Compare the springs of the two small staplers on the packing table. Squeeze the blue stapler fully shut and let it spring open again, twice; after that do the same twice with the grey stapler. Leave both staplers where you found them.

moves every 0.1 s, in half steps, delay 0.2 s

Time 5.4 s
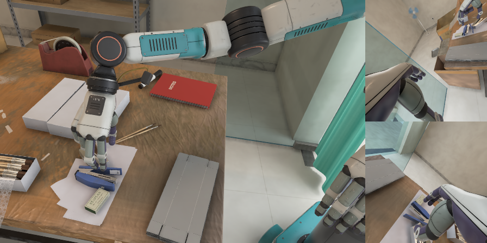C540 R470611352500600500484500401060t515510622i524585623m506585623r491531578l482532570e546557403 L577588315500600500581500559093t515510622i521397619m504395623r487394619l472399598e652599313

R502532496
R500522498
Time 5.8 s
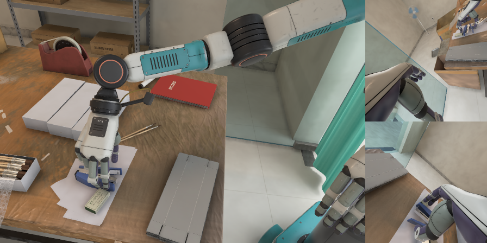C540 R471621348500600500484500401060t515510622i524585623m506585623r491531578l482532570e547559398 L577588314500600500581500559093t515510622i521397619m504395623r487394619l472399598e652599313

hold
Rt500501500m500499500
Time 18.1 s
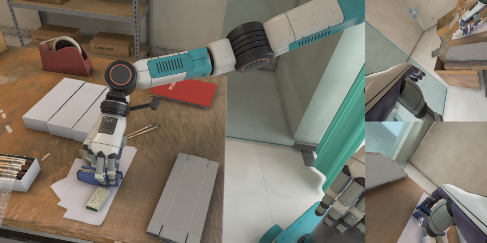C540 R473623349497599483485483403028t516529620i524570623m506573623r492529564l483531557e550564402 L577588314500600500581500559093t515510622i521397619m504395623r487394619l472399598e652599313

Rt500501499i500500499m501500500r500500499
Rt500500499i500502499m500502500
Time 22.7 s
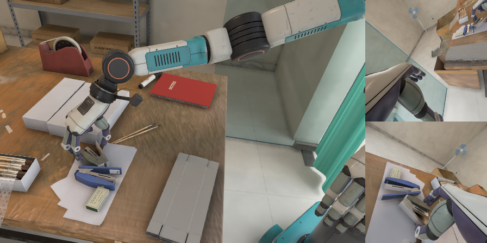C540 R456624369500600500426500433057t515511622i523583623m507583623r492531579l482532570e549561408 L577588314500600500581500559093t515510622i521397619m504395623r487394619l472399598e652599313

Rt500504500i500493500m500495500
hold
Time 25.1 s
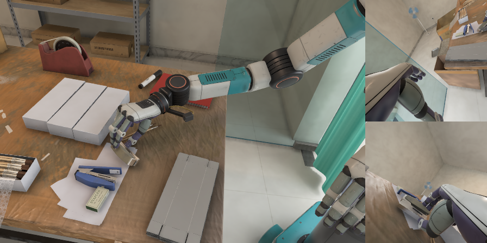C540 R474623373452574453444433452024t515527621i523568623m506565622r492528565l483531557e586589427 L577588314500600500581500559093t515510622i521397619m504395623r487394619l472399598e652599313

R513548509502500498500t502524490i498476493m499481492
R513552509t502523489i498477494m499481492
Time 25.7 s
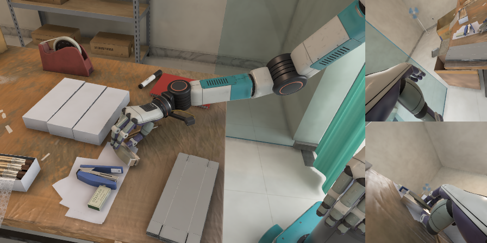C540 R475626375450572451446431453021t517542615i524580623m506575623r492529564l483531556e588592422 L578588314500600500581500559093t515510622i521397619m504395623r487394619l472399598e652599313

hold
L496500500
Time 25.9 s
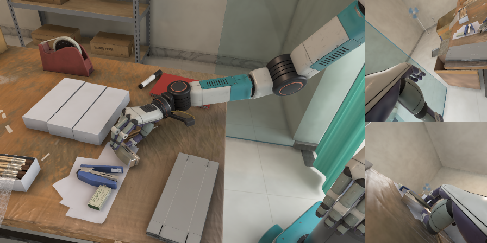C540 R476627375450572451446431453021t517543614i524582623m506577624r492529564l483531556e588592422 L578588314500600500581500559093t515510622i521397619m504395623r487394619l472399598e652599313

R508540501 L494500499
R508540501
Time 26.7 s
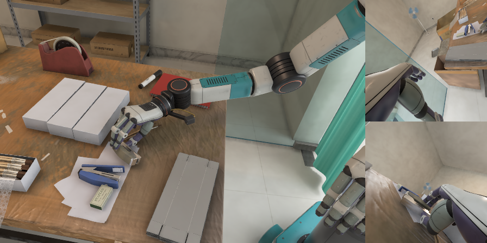C540 R475625375452573452444432452023t516537617i524577623m507574624r492529564l483531556e588591424 L578588314500600500581500559093t515510622i521397619m504395623r487394619l472399598e652599313

R489486487520500480500t504527487m499480491
R491490489522500478500t504530485i498481495m499483492
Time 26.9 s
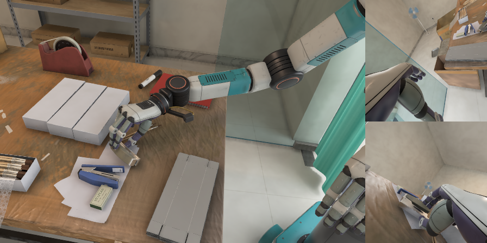C540 R474623373454576454443435450025t515530620i524571623m506569623r492529564l483531556e586590426 L577588314500600500581500559093t515510622i521397619m504395623r487394619l472399598e652599313

R493494489522500476500t503524490i499486497m499487495
R493498491524500476500t501509498i500496500m500496499
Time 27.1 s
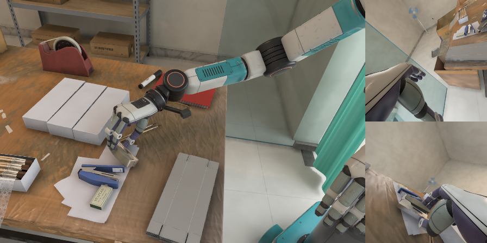C540 R473622372461583461438444445025t515528621i523570623m506568623r492529564l483531556e581584433 L577588314500600500581500559093t515510622i521397619m504395623r487394619l472399598e652599313

R491498493524500476500t500501500i500501500m501501500r500500501
R491500493524500476500t500501500r500500501
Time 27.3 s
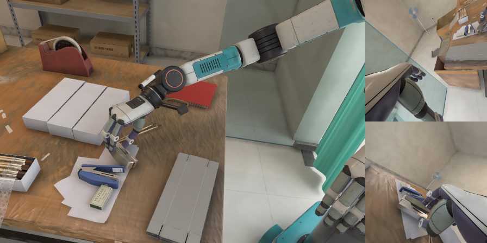C540 R472622371468589468433455440026t515528621i524570623m506568623r492529564l483531556e574576438 L577588314500600500581500559093t515510622i521397619m504395623r487394619l472399598e652599313

R491502493524500476500t500501500i499500500m500500499r500500499
R491502493524502476500t500501500i499500500r500500499
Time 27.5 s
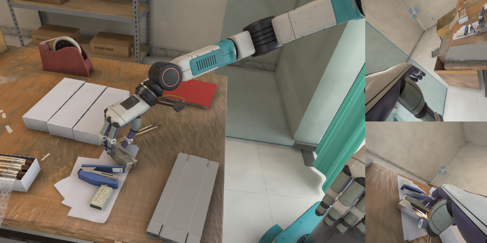C540 R472623370477594477430467437030t515526621i524572623m506570623r492529564l483531556e569571438 L577588314500600500581500559093t515510622i521397619m504395623r487394619l472399598e652599313

R491504493522502478500t500501499i499501500m499500500
R496502496513500487500t500496499i500504500m500504500r500500502l500500502
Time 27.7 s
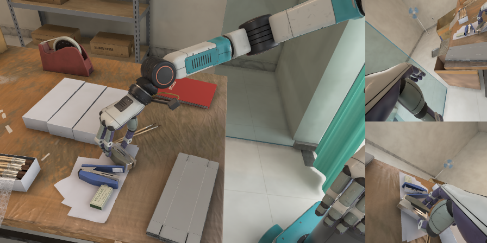C540 R471623370486598486427480434033t514525622i524573623m507572623r493529565l483531557e565569435 L577588314500600500581500559093t515510622i521397619m504395623r487394619l472399598e652599313

Rt501491499i500509499m500509499r500499505l500499505
R502500498t501487500i500514500m500512499r499501509l500500509 L500500500
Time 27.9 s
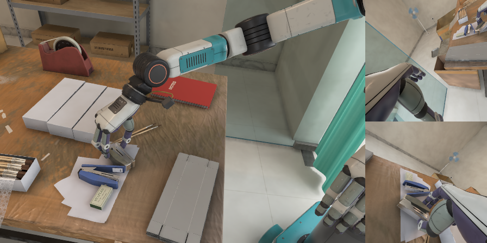C540 R470624370493600493426490434035t514523622i523574623m506573624r493529564l483531557e561567431 L577588315500600500581500559093t515510622i521397619m504395623r487394619l472399598e652599313

Rt501487500i500514499m500511498l500501510
Rt500492500i500506500m500507499r499501505
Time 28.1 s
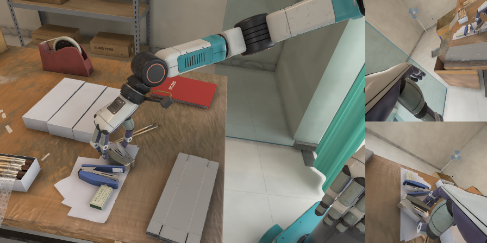C540 R470624370494600494426491434047t515518621i524580623m506579623r493528568l483531560e560567430 L577588315500600500581500559093t515510622i521397619m504395623r487394619l472399598e652599313

R500498498500500500500t500499500i500498500m500501500r500501503l500501505
Rt500502501i500495500m500497501r500501503
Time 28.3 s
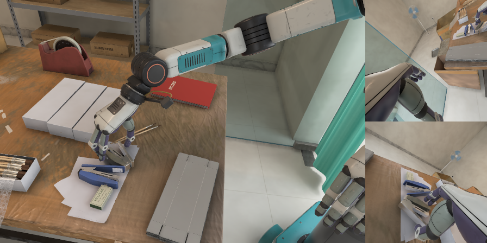C540 R470624370494600494426491434063t515510621i524590623m506586622r492530574l483531566e560567430 L577588314500600500581500559093t515510622i521397619m504395623r487394619l472399598e652599313

R500500502t500503501i500495500
Rl500501502
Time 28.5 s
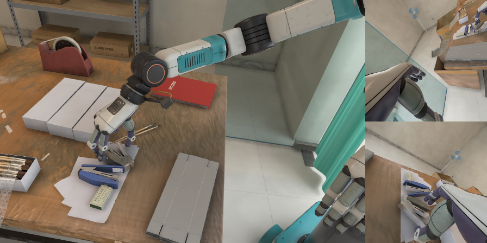C540 R470624369494600494426491434063t515509621i523587623m506587622r492530576l482531568e560567430 L577588314500600500581500559093t515510622i521397619m504395623r487394619l472399598e652599313

Rl500501502
R500498500
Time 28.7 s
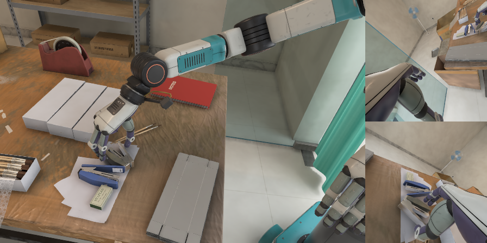C540 R470624370494600494426491434059t515511622i523585623m506584623r492531577l482532569e560567429 L577588314500600500581500559093t515510622i521397619m504395623r487394619l472399598e652599313

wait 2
R502496500
hold
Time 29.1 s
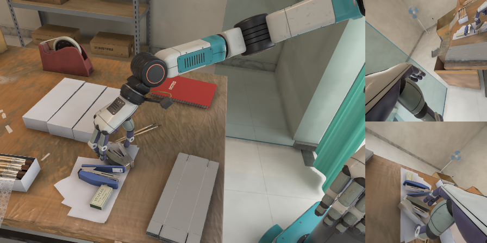C540 R470624370494600494426491434057t515512622i523584623m506584623r492531578l482532570e560567430 L577588315500600500581500559093t515510622i521397619m504395623r487394619l472399598e652599313

hold
R500500500
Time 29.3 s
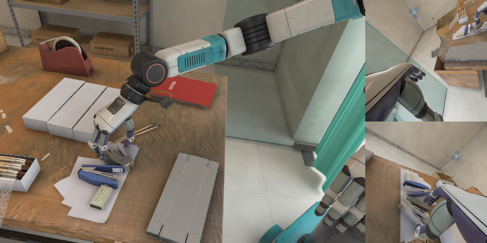C540 R470624370494600494426491434057t515512622i523584623m506584623r492531578l482532570e560567430 L577588315500600500581500559093t515510622i521397619m504395623r487394619l472399598e652599313

hold
R500498498504500496500
R498498496511500489500
R496498496511500489500
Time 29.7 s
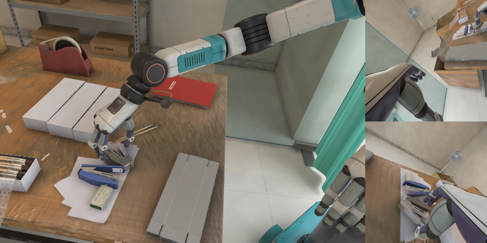C540 R470624370494600494426491434057t515512622i523584623m506584623r492531578l482532570e560567430 L577588315500600500581500559093t515510622i521397619m504395623r487394619l472399598e652599313

hold
hold
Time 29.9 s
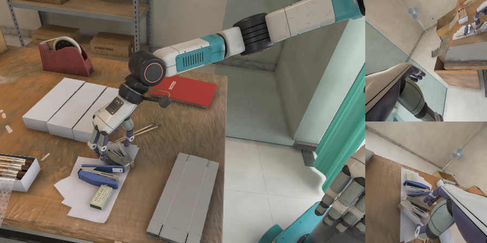C540 R470624369498600497426497433057t515512622i523584623m506584623r492531578l482532570e558566428 L577588315500600500581500559093t515510622i521397619m504395623r487394619l472399598e652599313

hold
R500498500t500502500i500496500m500496500
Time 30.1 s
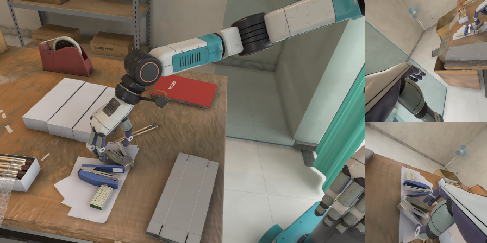C540 R470623369500600500426500433057t515512622i523584623m506584623r492531578l482532570e557565426 L577588315500600500581500559093t515510622i521397619m504395623r487394619l472399598e652599313

Rt500504500i500494500m500495500
Ri500494500m500495500
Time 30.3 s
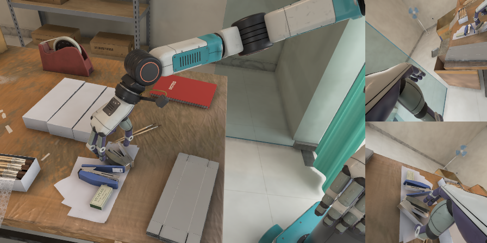C540 R470623369500600500425500433057t515512622i523584623m506584623r492531578l482532570e557565426 L577588315500600500581500559093t515510622i521397619m504395623r487394619l472399598e652599313

Rt500503500i500495500m500495500
Rt500502500i500495500m500495500
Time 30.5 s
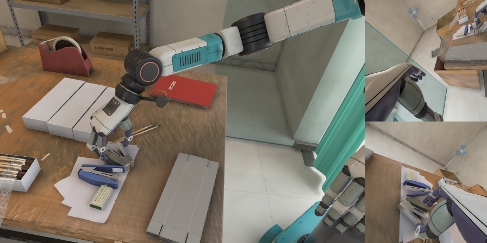C540 R470623369500600500425500433051t515514622i523580623m506580623r492531578l482532570e557565426 L577588315500600500581500559093t515510622i521397619m504395623r487394619l472399598e652599313

Rt500498500i500499500m500495500
Ri500501500m500495500
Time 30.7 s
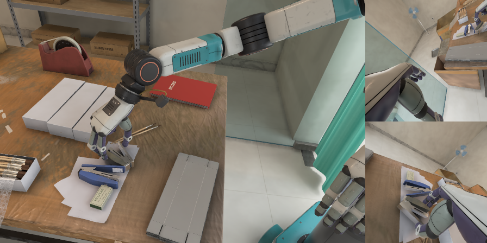C540 R470623369500600500425500433048t515515622i523577623m506578623r492531578l482532570e557565426 L577588315500600500581500559093t515510622i521397619m504395623r487394619l472399598e652599313

Rt500500499i501500500m500499500
Rt501516497i500493499m500494498r500500498l500500499
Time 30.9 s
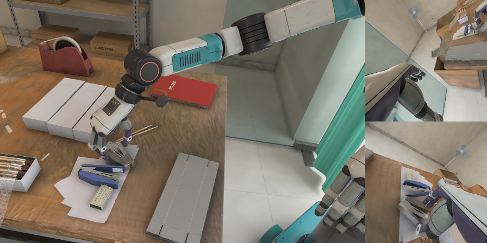C540 R470623369500600500425500433047t515514622i523576623m506575623r492531578l482532570e557565426 L577588315500600500581500559093t515510622i521397619m504395623r487394619l472399598e652599313

Rt502531492i499485498m500488496r500499496l501499496
Rt503538487i498481496m500482493
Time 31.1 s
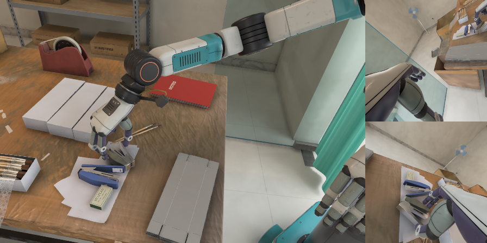C540 R470623369500600500425500433048t515513622i524577623m506574623r492531578l482532570e557565426 L577588315500600500581500559093t515510622i521397619m504395623r487394619l472399598e652599313

Rt503527490i498483496m499484494r500499496l502499496
R504498502495500506500t503526490i498479495m499482493r500499496l502500496
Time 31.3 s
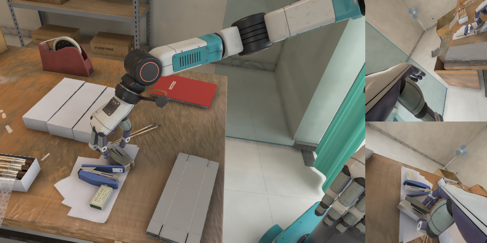C540 R470623369500600500425500433028t516527620i524571622m506569621r492531576l482532568e557565426 L577588315500600500581500559093t515510622i521397619m504395623r487394619l472399598e652599313

R508496505483500517500i498478495m499482494r500499496l501500496
R511494509476500524500t503528489m500482494r500499496l501499496
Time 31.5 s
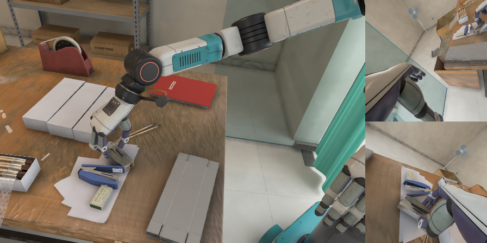C540 R470623369499600499426499433026t516528620i524570622m506568621r492530574l483531565e557565426 L577588315500600500581500559093t515510622i521397619m504395623r487394619l472399598e652599313

R511494511472500526500t503530488m500484495r500499496l500499496
R511496511472500528500t503531487i497482495r500499496l500500496
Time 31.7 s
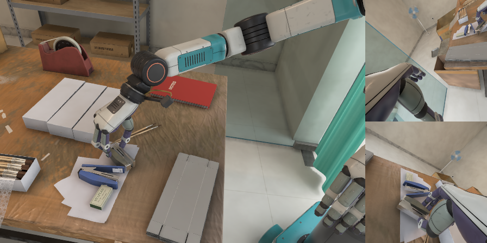C540 R471623370491599492426488434026t515526621i524568622m506566621r492529572l484531562e560566430 L577588315500600500581500559093t515510622i521397619m504395623r487394619l472399598e652599313

R511498509472500528500m499485494r500499496
R511500509472498526500r500499496
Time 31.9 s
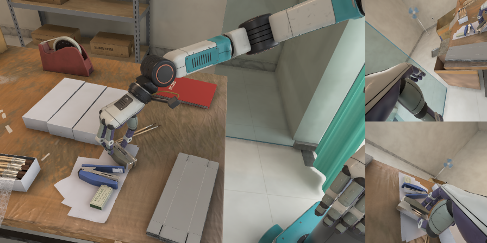C540 R471622371481596481428474436025t515526621i524567623m507566622r492529570l484530560e565568435 L577588315500600500581500559093t515510622i521397619m504395623r487394619l472399598e652599313

R511500509474500526500
R509502509474500526500
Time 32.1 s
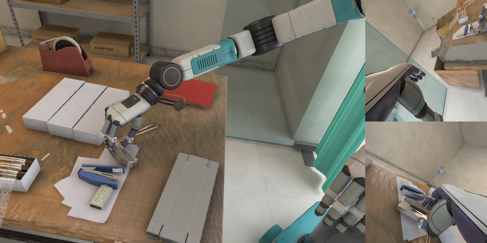C540 R472622371471591471432460439025t515526621i524567623m507566622r492528567l483531558e569570439 L577588315500600500581500559093t515510622i521397619m504395623r487394619l472399598e652599313

R511504509472500526500t505531487r500501498l501500499
R511510511478500522500
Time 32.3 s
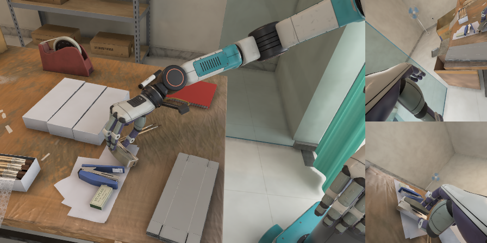C540 R473622372463585463436447444025t515526621i524567623m507566622r492528566l483531558e574575439 L577588315500600500581500559093t515510622i521397619m504395623r487394619l472399598e652599313

R511520509
R509528507r499501498
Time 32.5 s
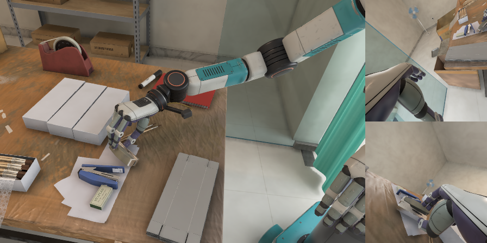C540 R474622373455577454442436450026t515526621i524567623m507566622r492528565l483531557e582584433 L577588315500600500581500559093t515510622i521397619m504395623r487394619l472399598e652599313

R511538507502500500500
R513546507t501525489i497478494m498482492
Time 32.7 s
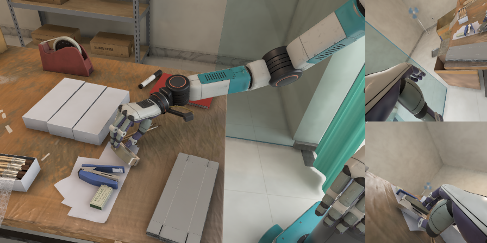C540 R474623374452574452444433452024t517528621i524569623m507566622r492528565l484531556e585589428 L577588315500600500581500559093t515510622i521397619m504395623r487394619l472399598e652599313

R513552509t502524488i497478494m498481492r500500498l500500501
R513552509 L498500500
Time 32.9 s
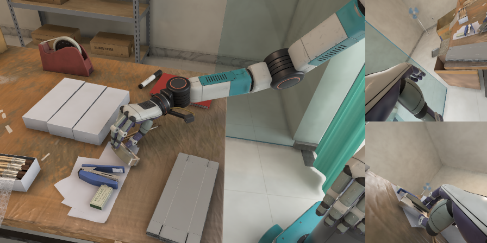C540 R475624374451573452445431453022t518534619i524573623m507570623r492529565l483531556e586590426 L578588314500600500581500559093t515510622i521397619m504395623r487394619l472399598e652599313

R511550507t501518492
R510546503t501516494i498468494m500473491
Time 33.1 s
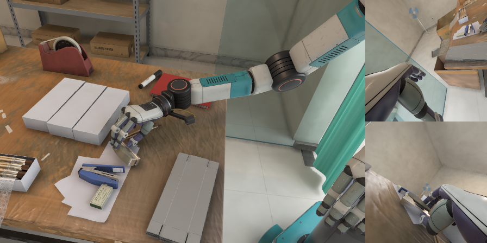C540 R475626375451572451445431453021t518539616i523578623m505574624r492529564l483531556e587591425 L578588314500600500581500559093t515510622i521397619m504395623r487394619l472399598e652599313

hold
hold
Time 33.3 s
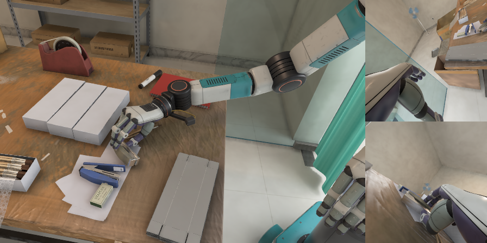C540 R476627376451572451445431453021t518543614i523582623m505576624r492529564l483531556e587591424 L578588314500600500581500559093t515510622i521397619m504395623r487394619l472399598e652599313

R508540501
hold
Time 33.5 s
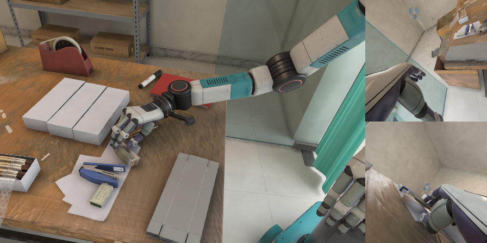C540 R476627376451572451445431453021t519544614i524583623m505578625r492529564l483531556e588591424 L578588314500600500581500559093t515510622i521397619m504395623r487394619l472399598e652599313

hold
R504524496
R497506490
R493492487
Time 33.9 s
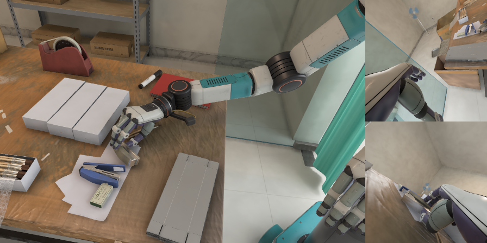C540 R476627376451572451445431453021t519544614i524583623m505578625r492529564l483531556e588591424 L578588314500600500581500559093t515510622i521397619m504395623r487394619l472399598e652599313

R491480485504498496500
R489480485511498487500t501523489e466458545
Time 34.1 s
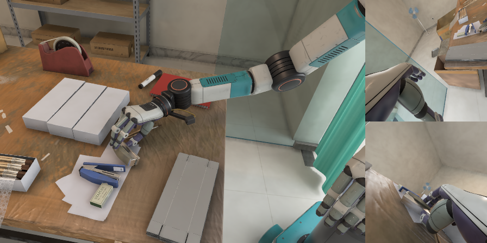C540 R475626375451573452444432453022t518540616i524580624m505575625r492529564l483531556e587590426 L578588315500600500581500559093t515510622i521397619m504395623r487394619l472399598e652599313

R483484487520498480500e443426567
R477490492524500478500t502531485e426412556
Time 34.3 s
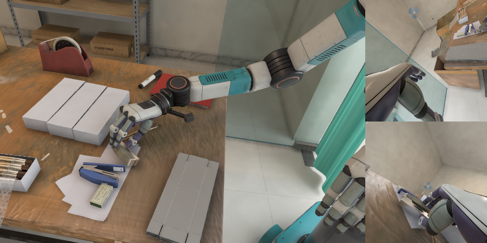C540 R474623374453574453443433452024t517531620i524572624m505569624r492529564l483531556e586589428 L577588315500600500581500559093t515510622i521397619m504395623r487394619l472399598e652599313

R471494494524500476500
R459498493524500476500
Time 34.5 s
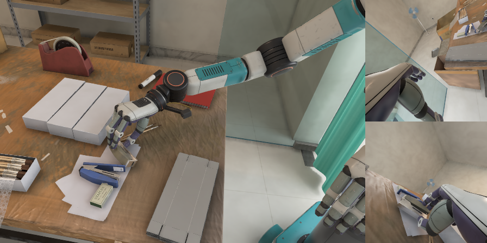C540 R473622373459581458439441447025t517528621i524570623m505567623r492529564l483531556e580581435 L577588314500600500581500559093t515510622i521397619m504395623r487394619l472399598e652599313

R449500490524500476500
R447500488524500476500
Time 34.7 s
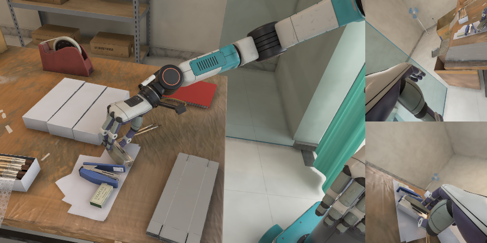C540 R470622372467588466434452442024t516528621i524569623m505567623r492529564l483531556e571572438 L577588314500600500581500559093t515510622i521397619m504395623r487394619l472399598e652599313

R453502488524500478500t502525490i498484496m500486494
R463504487526500478500t501509497i499495499m500495498r500500499
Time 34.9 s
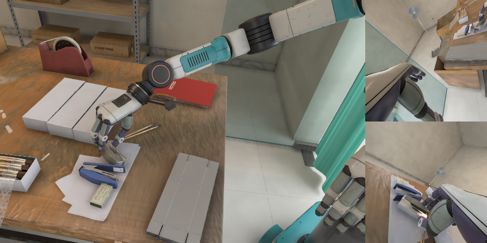C540 R464622371475593474430464438024t516528621i524569623m505567623r492529564l483531556e563567434 L577588315500600500581500559093t515510622i521397619m504395623r487394619l472399598e652599313

R473504488524500478500t501500500i500501500m500501500r499500500l501500500
R485502493515500487500t500501500r499500500l500500499
